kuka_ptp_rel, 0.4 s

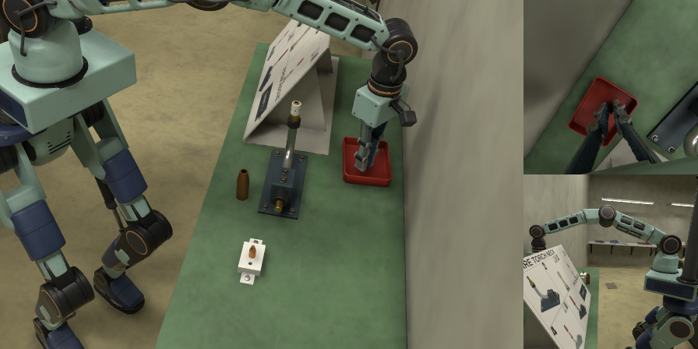R joints -20 65 27 51 -26 68 -130, 602 350 37, 0 0 -100, -13 -99 0, 11. Torso joints 338. Base. Camera 983 -537 828, -43 60 -68, 76 64 8

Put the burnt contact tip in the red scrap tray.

PTP_REL {A1 0.00, A2 0.21, A3 -0.05, A4 0.05, A5 -0.06, A6 -0.25, A7 0.01}
GRIP(0.2)
